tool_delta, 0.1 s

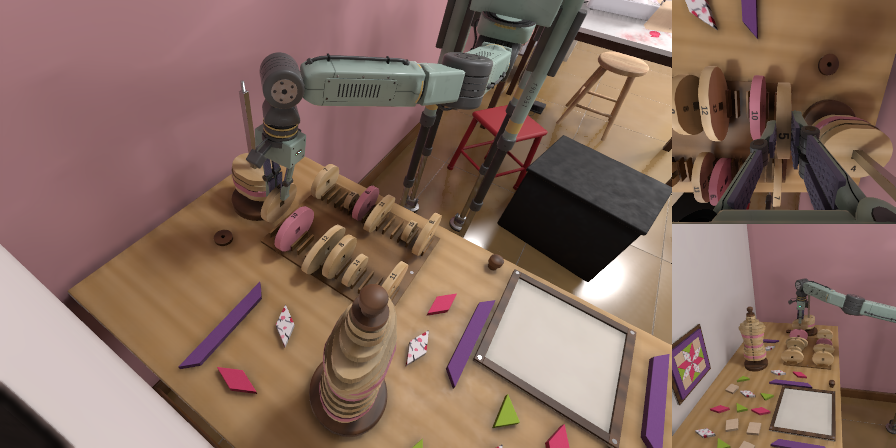R -90 555 567, -7 100 -2, -85 -5 53, 15. Base. Camera 695, 4 76 65, 100 -6 0

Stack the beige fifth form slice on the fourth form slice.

R491500455485514485493 B500500500
